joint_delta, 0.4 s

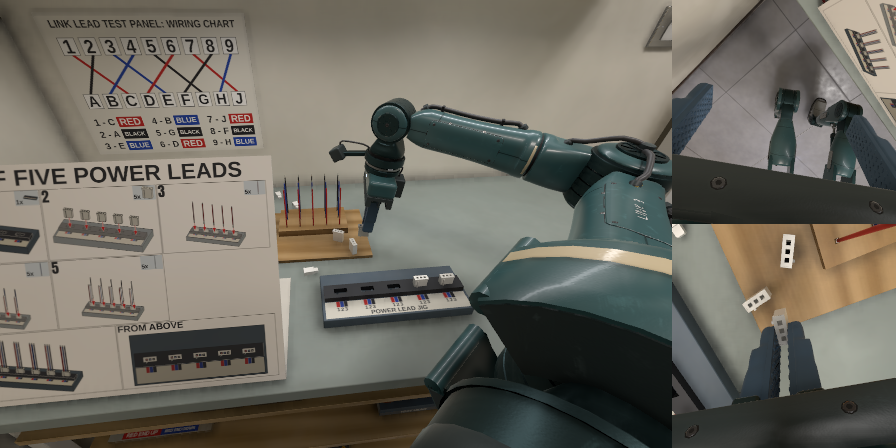R joints 94 86 -87 106 95 -89 -24, 402 -433 67, 10 9 -99, 70 -72 1, 9. L joints 140 38 -120 85 -53 98 -141, 460 233 269, 0 0 -100, 0 -100 0, 110. Torso joints 259. Base. Head -43 35. Camera 94 -60 404, 60 -55 -58, -68 -73 0

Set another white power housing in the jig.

R499618534698536479525491
